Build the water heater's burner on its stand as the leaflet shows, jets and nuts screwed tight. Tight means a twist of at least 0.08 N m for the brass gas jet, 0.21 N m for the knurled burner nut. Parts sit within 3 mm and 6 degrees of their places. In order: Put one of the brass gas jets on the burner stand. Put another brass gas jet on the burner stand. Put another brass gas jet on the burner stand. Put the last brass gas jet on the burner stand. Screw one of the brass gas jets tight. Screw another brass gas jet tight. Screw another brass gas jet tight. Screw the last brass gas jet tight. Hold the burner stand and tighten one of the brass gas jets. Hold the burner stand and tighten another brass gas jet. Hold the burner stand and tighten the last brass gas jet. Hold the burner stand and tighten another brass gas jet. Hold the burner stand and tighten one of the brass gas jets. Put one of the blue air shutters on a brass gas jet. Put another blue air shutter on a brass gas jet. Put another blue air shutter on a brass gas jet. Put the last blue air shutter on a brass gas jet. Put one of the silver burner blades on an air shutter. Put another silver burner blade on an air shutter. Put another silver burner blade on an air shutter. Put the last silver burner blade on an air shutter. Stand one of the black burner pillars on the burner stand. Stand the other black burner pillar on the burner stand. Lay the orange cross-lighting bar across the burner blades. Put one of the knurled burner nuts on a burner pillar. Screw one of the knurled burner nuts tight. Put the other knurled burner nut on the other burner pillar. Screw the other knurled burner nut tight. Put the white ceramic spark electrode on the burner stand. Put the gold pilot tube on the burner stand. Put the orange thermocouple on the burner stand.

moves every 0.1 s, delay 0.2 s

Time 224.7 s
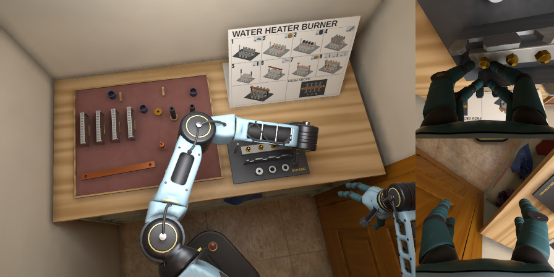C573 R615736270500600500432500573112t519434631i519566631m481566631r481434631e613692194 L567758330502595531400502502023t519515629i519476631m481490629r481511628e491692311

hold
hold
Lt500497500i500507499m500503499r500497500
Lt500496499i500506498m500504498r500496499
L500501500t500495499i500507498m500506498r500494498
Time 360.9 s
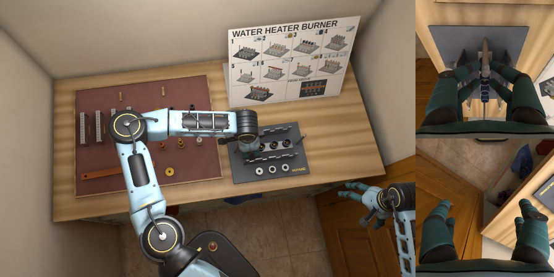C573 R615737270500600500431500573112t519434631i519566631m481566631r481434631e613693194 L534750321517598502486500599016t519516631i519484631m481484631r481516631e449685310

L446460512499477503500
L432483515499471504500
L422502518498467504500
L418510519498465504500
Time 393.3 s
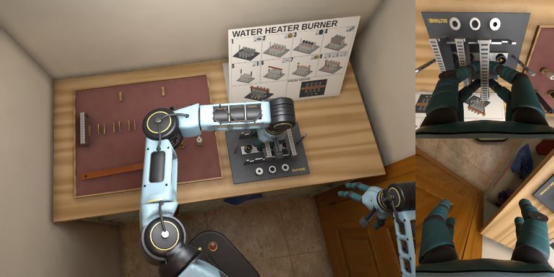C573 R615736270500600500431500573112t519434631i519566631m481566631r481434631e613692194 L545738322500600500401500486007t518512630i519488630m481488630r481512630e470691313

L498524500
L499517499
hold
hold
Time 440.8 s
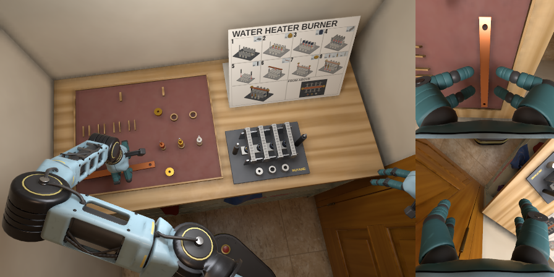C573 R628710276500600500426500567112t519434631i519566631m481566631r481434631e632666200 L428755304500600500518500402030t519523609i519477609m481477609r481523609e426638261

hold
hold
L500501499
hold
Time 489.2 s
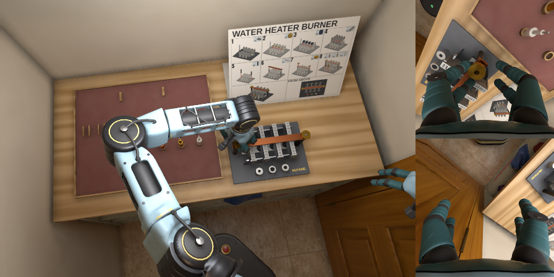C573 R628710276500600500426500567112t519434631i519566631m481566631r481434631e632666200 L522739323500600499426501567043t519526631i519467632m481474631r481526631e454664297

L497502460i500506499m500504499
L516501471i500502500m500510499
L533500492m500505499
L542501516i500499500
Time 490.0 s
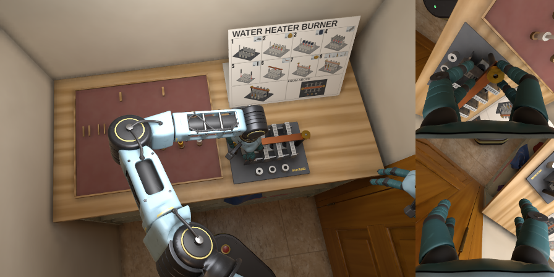C573 R627710276500600500426500567112t519434631i519566631m481566631r481434631e632666200 L528739319499600499425500566043t520533632i519474631m481471631r481528631e458667299

L468500510t499496498i500507498m500519497r500495499
L459502487t500496499m500514498r500494499
L463501467i500513498m500509498r500494499
L475500458
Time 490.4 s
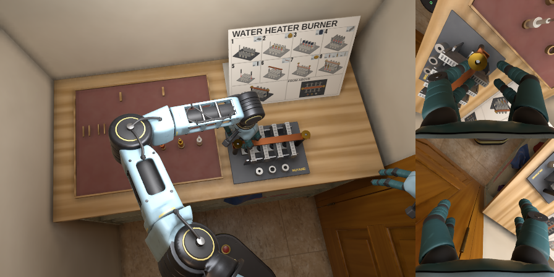C573 R628710276500600500426500567112t519434631i519566631m481566631r481434631e632666200 L524739325500600499426501567044t519527631i519467632m481476631r481524630e456665298

L496501460t500501501i500503500m500495501r500505501
L513500470
L530500492m500502500
L541501515
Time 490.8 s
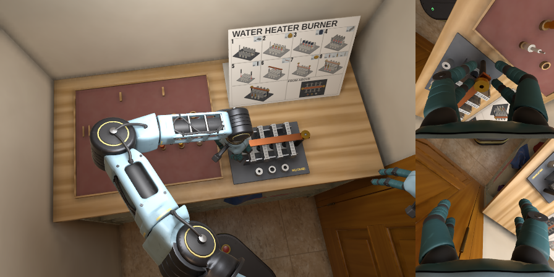C573 R627710275500600500426500567112t519434631i519566631m481566631r481434631e632666200 L519739313500600500425500566032t519526631i519477631m481473631r481523631e448660294

L537501532
L523501539r500490499
L502499536t499498499r500495499
L482500524t499492499r500498500
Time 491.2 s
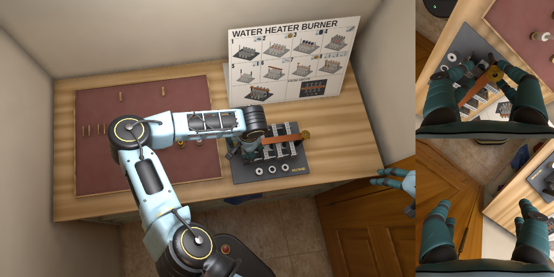C573 R627710276500600500426500567112t519434631i519566631m481566631r481434631e632666200 L528739318499600499425500566042t520532632i519474631m481474631r481529631e456666298

L466500504
L458500483t500499500
L464501467r500501500
L477501458t500501500i500512498
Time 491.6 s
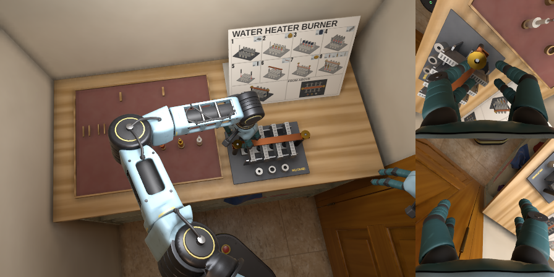C573 R628710276500600500426500567112t519434631i519566631m481566631r481434631e632666200 L522739324500600500425500567045t519525631i519464632m481474631r481525631e453664297

L498502461
L517501472i500503500m500509499
L533501493i500500501m500505499
L541501515i500499500m500502499e534520518
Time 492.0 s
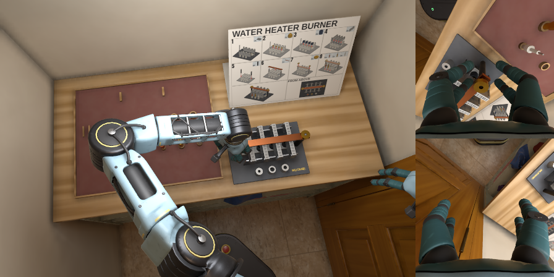C573 R628710276500600500426500567112t519434631i519566631m481566631r481434631e632666200 L518739314500600500425500566035t519526631i519474631m481472632r481526631e448660293

L536501531r500495500
L522500539m500499500r500489499
L502499537r500494499
L482500525t499492498r500498499
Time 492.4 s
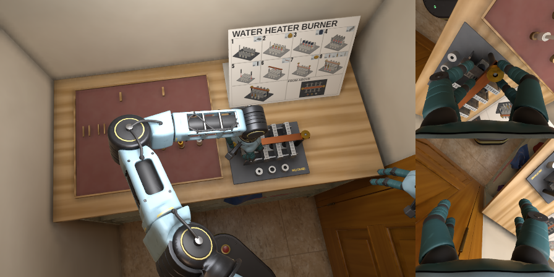C573 R627710276500600500426500567112t519434631i519566631m481566631r481434631e632666200 L528739318499600499425500566042t520532632i519474631m481475631r481529632e456666298

L466500504t499496499
L458500483t500499500r500501500
L463500466
L477501458i500512499
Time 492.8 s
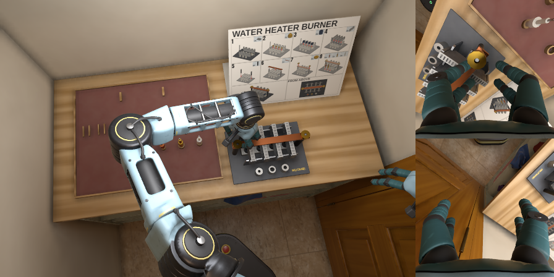C573 R628710276500600500426500567112t519434631i519566631m481566631r481434631e632666200 L524739326500600500425501567043t519525631i519466632m481474631r481525631e456665298

L498502461
L518501472i500503500m500510499
L533500493
L541500515m500502500
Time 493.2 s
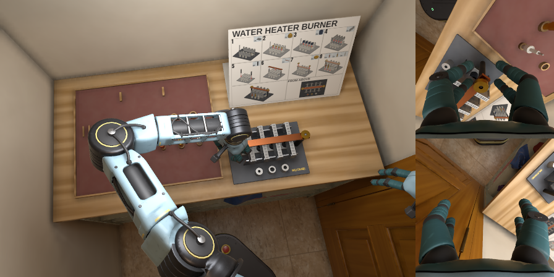C573 R627710276500600500426500567112t519434631i519566631m481566631r481434631e632666200 L519739313500600500425500567035t519526631i519474631m481472631r481526631e448661294

L529500524i500499500
L504501518r500489499
L486499510t499499500r500494500
L484501504t499495499r500498500
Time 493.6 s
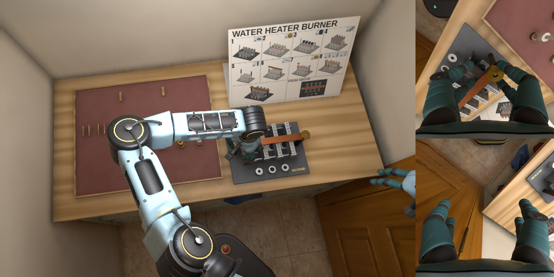C573 R627710276500600500426500567112t519434631i519566631m481566631r481434631e632666200 L527739317499600499425500566039t520530632i519474631m481474631r481529631e456666298

Lt499498500
Lr500501500
L499500499
hold
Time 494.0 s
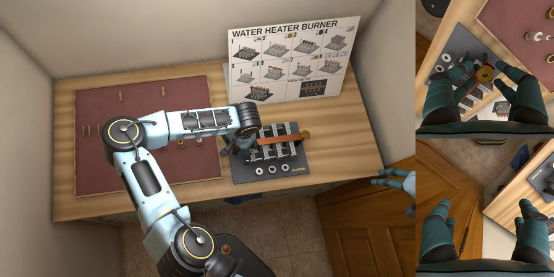C573 R628710276500600500426500567112t519434631i519566631m481566631r481434631e632666200 L523739319500600500426500567035t519526631i519474631m481474631r481525631e453664297

Lt500501500
hold
hold
L499501499
hold
hold
L499500499
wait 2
L497500513
L493500522
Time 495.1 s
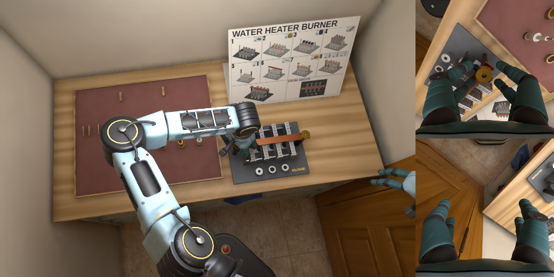C573 R628710276500600500426500567112t519434631i519566631m481566631r481434631e632666200 L523739319500600500426500567036t518526631i519474631m481474631r481526631e453664296

L483500511
L475500489i500502500
L478501470i500509499
L489501460i500510499
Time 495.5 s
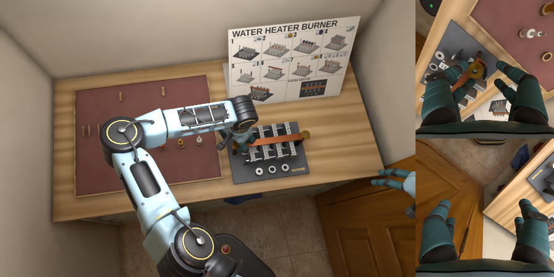C573 R628710275500600500426500567112t519434631i519566631m481566631r481434631e632666200 L520739323500600500426501567045t518526631i519465632m481474631r481526631e453664296

L506501464i500504500
L524500480i500501500m500509499
L538501504i500499500m500503499
L540502524e535520518
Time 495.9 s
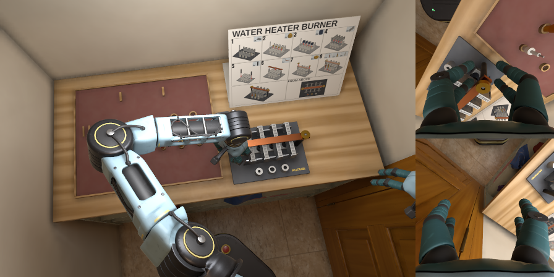C573 R627709275500600500426500567112t519434631i519566631m481566631r481434631e632666200 L519739312500600500425500567035t518526631i519475631m481473631r481526631e449661294

L530501536r500492499
L512501539m500499500r500490499
L491499531t499494499r500497499
L473501516t499493499r500499500
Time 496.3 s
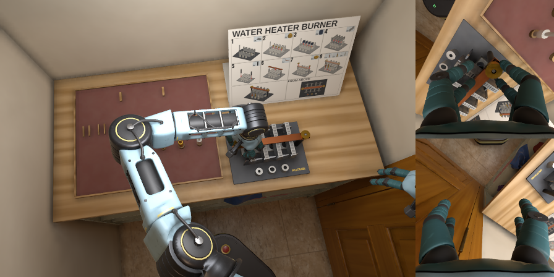C573 R627710276500600500426500567112t519434631i519566631m481566631r481434631e632666200 L528739320499600499425500566042t520533632i519474631m481475631r481527631e457666298

L461500493t500498500
L459500474r500501500
L469501461t500501500i500510499
L487501458i500512498
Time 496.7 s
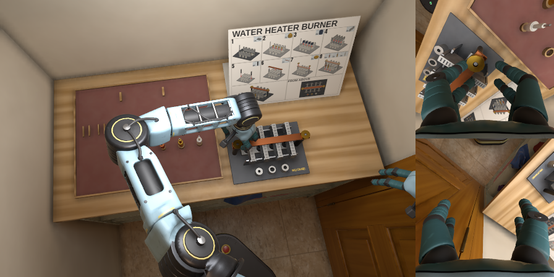C573 R628710276500600500426500567112t519434631i519566631m481566631r481434631e632666200 L522739324500600500425500567046t519525631i519463632m481474631r481526631e454664297

L507502466i500504499m500509499
L526500481m500509499
L538501505i500499500m500503500
L540501524
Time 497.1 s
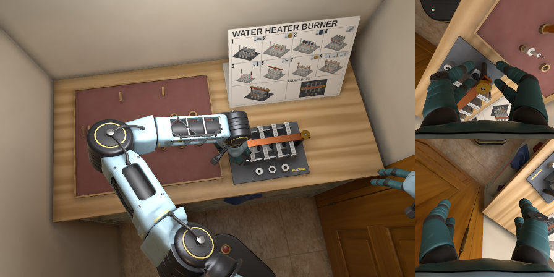C573 R627710275500600500426500567112t519434631i519566631m481566631r481434631e632666200 L519739312500600500425500567035t519526631i519475631m481473631r481526631e449661294

L529501536r500492499
L512500539r500490499
L492499531r500496500
L473500516t499494499r500499500
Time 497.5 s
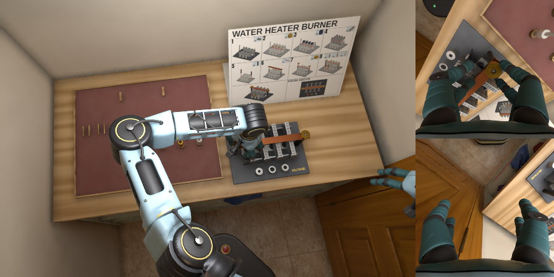C573 R627710276500600500426500567112t519434631i519566631m481566631r481434631e632666200 L528739321500600499425500566040t519531632i519474631m481474631r481527631e458667299

L461500493t500498500
L459500474
L469501461i500510499
L487501459i500512499
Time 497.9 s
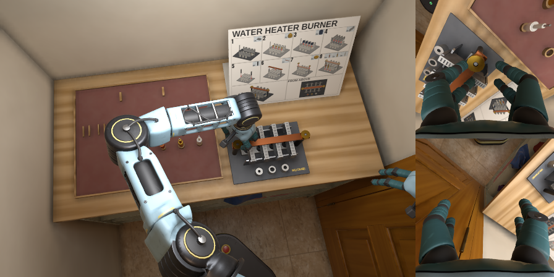C573 R628710276500600500426500567112t519434631i519566631m481566631r481434631e632666200 L522739324500600500425500567046t518526631i519464632m481474631r481526631e454665297

L506502465i500504500
L525500481i500501500m500509498
L538501504i500499500m500503499
L538501522e533519517
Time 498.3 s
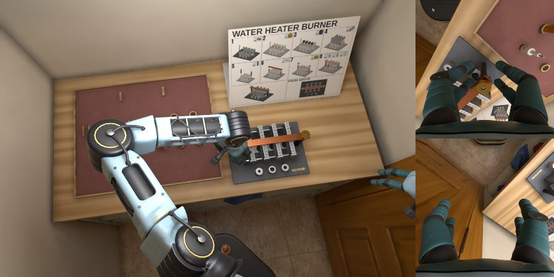C573 R627710276500600500426500567112t519434631i519566631m481566631r481434631e632666200 L518739312500600500425500567034t519526631i519475631m481473631r481526631e447660293

L518501523
L492500515r500489499
L483499508r500496499
Lr500499500
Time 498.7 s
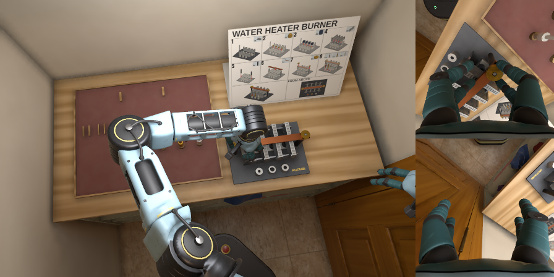C573 R628710276500600500426500567112t519434631i519566631m481566631r481434631e632666200 L526739318500600499425500566036t520527631i519474631m481475631r481527631e455665298

hold
L498500499
hold
hold
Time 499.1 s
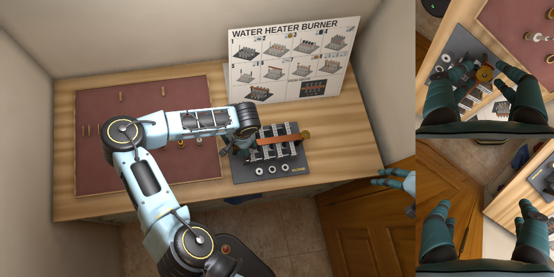C573 R628710276500600500426500567112t519434631i519566631m481566631r481434631e632666200 L523739319500600500426500567035t519526631i519474631m481475631r481526631e453664296

hold
L505500505504500496500
L510500510508500493500
L510500510508500493500
hold
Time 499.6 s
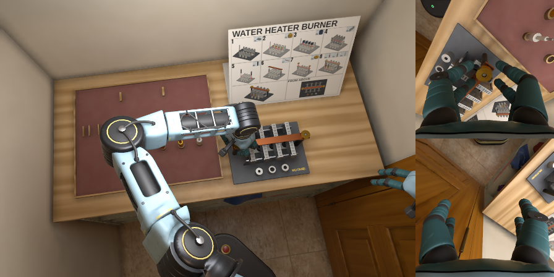C573 R628710276500600500426500567112t519434631i519566631m481566631r481434631e632666200 L523739319501600500426500567035t519526631i519474631m481475631r481526631e453663296

hold
L501500499501500499500
hold
Lt500494500i500506500m500505500r500494500
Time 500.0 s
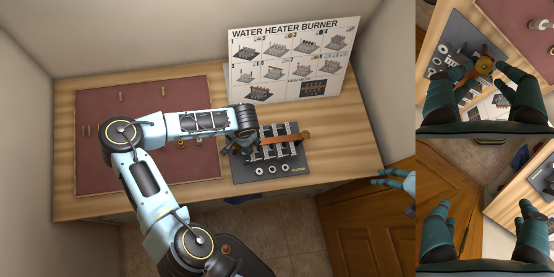C573 R628710276500600500426500567112t519434631i519566631m481566631r481434631e632666200 L526739322507600507426500567035t519526631i519474631m481475631r481526631e452663296

Lt500488500i500512500m500511500r500488500
Lt500489500m500511500r500488500
Lt500495498i500508498m500507498r500492498
L500501499t500484492i500526488m500521490r500479489
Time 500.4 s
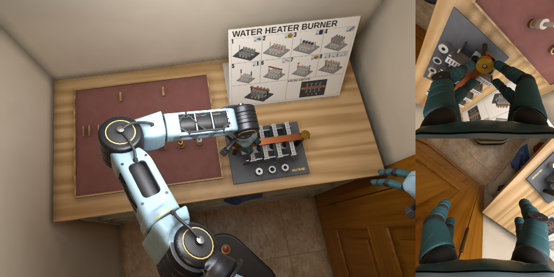C573 R628710276500600500426500567112t519434631i519566631m481566631r481434631e632666200 L526739322507599508426500567026t519521632i519479631m481479631r481521631e452663296

Lt500473485i500540475m500532479r500468478
Lt500471484i500542472m500530478r500470478
L500500499500506500500t500469483i500544470m500527480r500473480
L501500498500512500500m500527481
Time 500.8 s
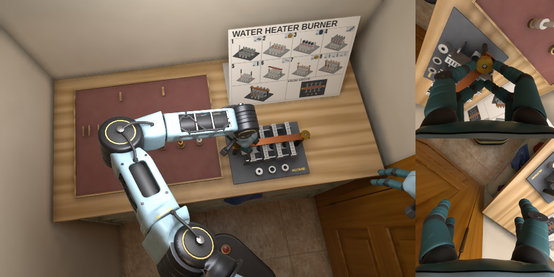C573 R628710276500600500426500567112t519434631i519566631m481566631r481434631e632666200 L526739322507599508426500567022t519519631i519480631m481494626r481505626e452663296

L502500497500517500500
L502500497501519500500
L501500496501520500500
L501500496500520500500
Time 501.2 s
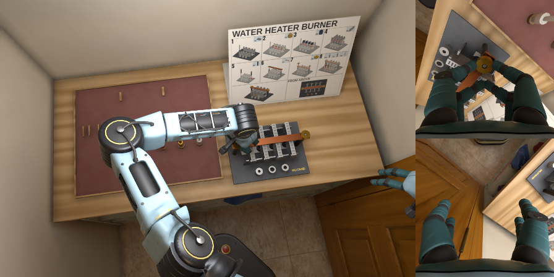C573 R628710276500600500426500567112t519434631i519566631m481566631r481434631e632666200 L526739322508599506434500575022t520518630i519480631m481495626r481504625e452663296

L501500496500520500500
L501500496500520500500
L501500496500521500500
L501500496500520500500
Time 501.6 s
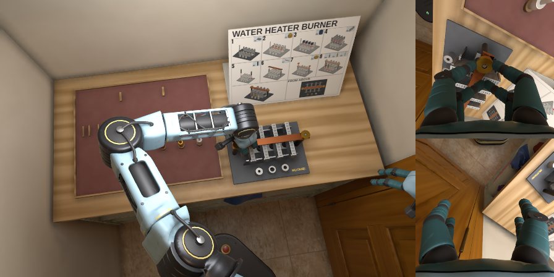C573 R628710276500600500426500567112t519434631i519566631m481566631r481434631e632666200 L527739321510599505452500588022t520518630i519480631m481495626r481504625e452663296

L500500497500514500500
L500500497501508500500
hold
hold
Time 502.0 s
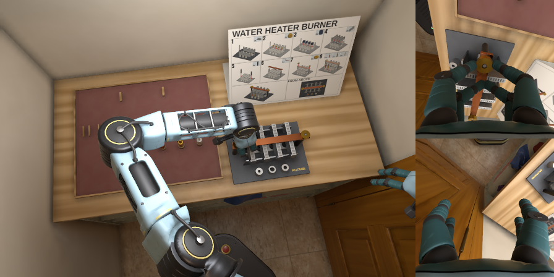C573 R628710276500600500426500567112t519434631i519566631m481566631r481434631e632666200 L527739320510599503470501595022t520518630i519480631m481495626r481504625e452663296

hold
Lt499476489i501536479m500521486r500479486
Lt499492497i500514495m500508496r500492496
Lt500501500i500499500m500499500r500501500
Lt500503500i500497500m500497500r500503500
Lt500504500i500495500m500496500r500504500
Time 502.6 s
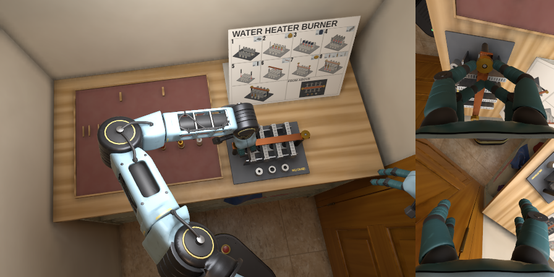C573 R628710276500600500426500567112t519434631i519566631m481566631r481434631e632666200 L527739320511599503471500596024t520520630i519480631m481494626r481505626e451663296

Lt499506500i500494500m500488503r500513503
Lt499506500i500496500m500486504r500515504
Lt499502501i500499500m500487504r500513504
L500499499m500491502r500509502
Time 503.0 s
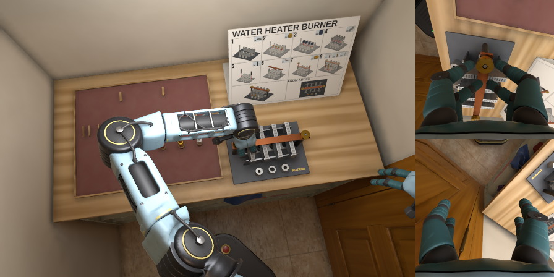C573 R628710276500600500426500567112t519434631i519566631m481566631r481434631e632666200 L527739320510599503472500596037t519527631i519474631m481484629r481516628e451663296

L499492499r500505501
L499484499r500503501
L499479499
L500480499m500499501
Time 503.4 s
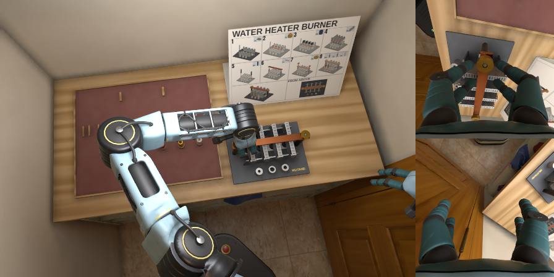C573 R628710276500600500426500567112t519434631i519566631m481566631r481434631e632666200 L527737320510599503472500596037t519527631i519474631m481476631r481524631e451663296

L500487499r500501500
hold
hold
hold
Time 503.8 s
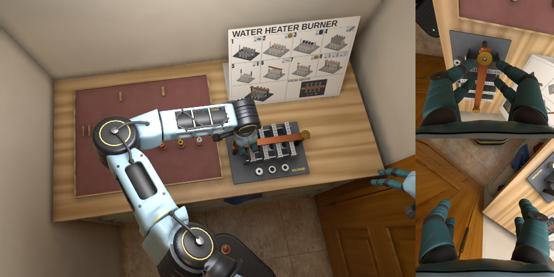C573 R628710276500600500426500567112t519434631i519566631m481566631r481434631e632666200 L527731320510599503472500596036t519527631i519474631m481474631r481526631e450661295

hold
L490496501499509505500t500496499i500505499m500505499r500496499
L480493503498519510500t500486496i500520494m500520493r500481494
L468496505498529516500t500496499i500506499m500506499r500495499
L462503505499535519500t500487496i500520493m500520493r500480494
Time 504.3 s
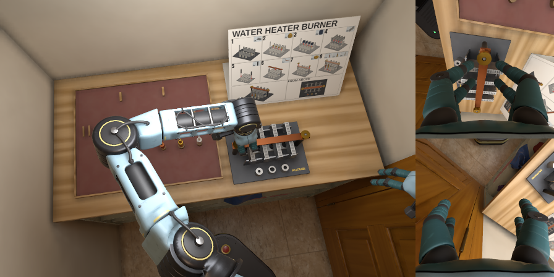C573 R628710276500600500426500567112t519434631i519566631m481566631r481434631e632666200 L525730321507600502479500598025t519521630i519480630m481481630r481521630e450660295

L457511505501539521500t500503502i500494503m500493503r500506503
L455516505503540521500i500492503r500507503
L454519505506539521500
L455521505507538519500
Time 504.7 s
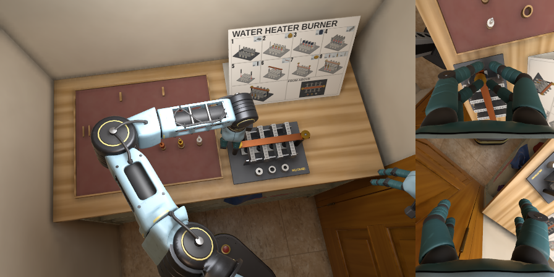C573 R628710276500600500426500567112t519434631i519566631m481566631r481434631e632666200 L512732323486599503520500598017t519518630i519485630m481485630r481516630e449660295

L461522503508533516500
L469522502507526513500
L481516501505516508500
L490509500
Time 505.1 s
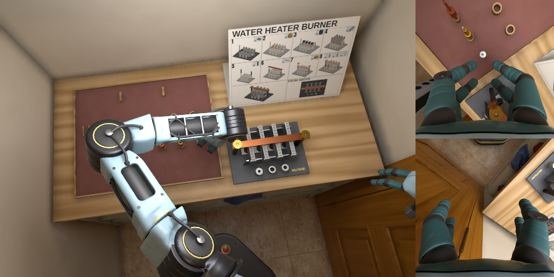C573 R628710276500600500426500567112t519434631i519566631m481566631r481434631e632666200 L498739324472594519555500583025t519520631i519479631m481479631r481521631e446659292

hold
hold
hold
L500513499
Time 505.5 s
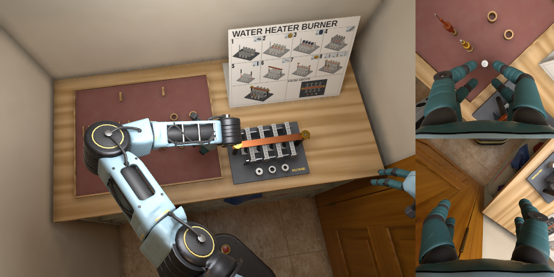C573 R628710276500600500426500567112t519434631i519566631m481566631r481434631e632666200 L496741325470593523561500579025t519520631i519479631m481479631r481521631e445659292

L500525498500500499500
L500537498
L500539498
L500536498
L500529499
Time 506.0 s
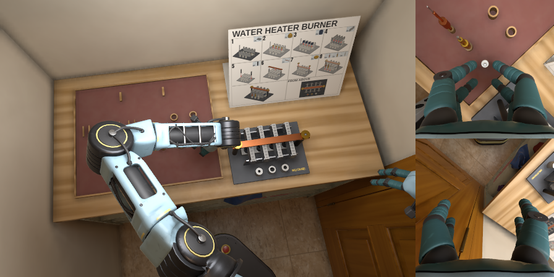C573 R628710276500600500426500567112t519434631i519566631m481566631r481434631e632666200 L496747325470593523561500579025t519520631i519479631m481479631r481521631e447661293

L500519499
hold
hold
Lt500495500i500505500m500505500r500495500
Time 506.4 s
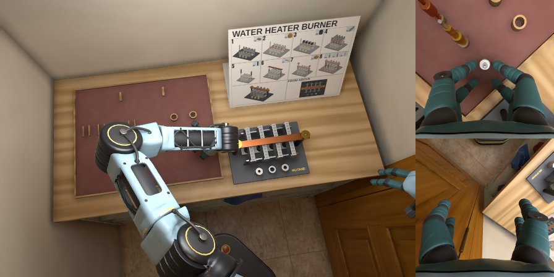C573 R628710276500600500426500567112t519434631i519566631m481566631r481434631e632666200 L496758325470593522561500579025t519520631i519479631m481479631r481521631e450666294

hold
Lt500495500i500506500m500505500r500495500
Lt500495500i500506500m500505500r500495500
Lt500497500i500503500m500505500r500495500
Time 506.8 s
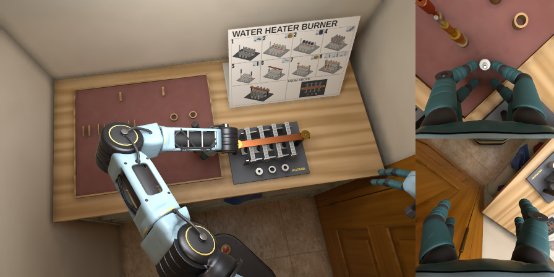C573 R628710276500600500426500567112t519434631i519566631m481566631r481434631e632666200 L496758325471593523561500579017t519516631i519483631m481483631r481517631e450666294

Lt499500500i500500499m500505500r500495500
Lm500505500r500495500
Lt500500499i500501499m500505500r500495500
Lm500505500r500495500
